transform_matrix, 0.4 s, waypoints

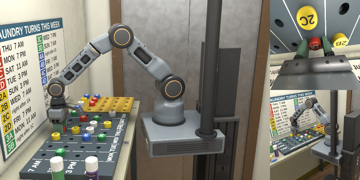R 547 50 36, 0 0 -100, 19 98 0, 42. Base. Camera 328 1158 540, -9 -95 -29, -99 10 -2
matrix: -0.982 0.188 0.002 0.547 0.188 0.982 0.000 0.050 -0.002 0.001 -1.000 0.036; gripper: 0.042
base: 0.000 0.000 0.000

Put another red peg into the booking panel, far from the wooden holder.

matrix: -0.982 0.189 0.003 0.547 0.189 0.982 0.001 0.050 -0.003 0.002 -1.000 0.040; gripper: 0.046
